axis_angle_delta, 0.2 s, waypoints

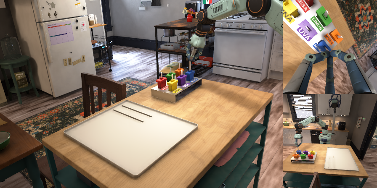R 691 -263 184, 37 -3 -93, 40 -90 19, 3, tips 0 -8 147, 9 5 147, -9 5 147. Base. Camera -31 920 574, 63 -66 -40, -74 -67 -6

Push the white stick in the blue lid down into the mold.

position: 0.0 0.0 -0.6; rotation: -0.13 -0.74 -0.66 0.5; gripper: 0.0; thumb: 0.0 0.4 0.0; index: -0.5 -0.2 0.0; middle: 0.4 -0.3 0.0
base: 0.0 0.0 0.0
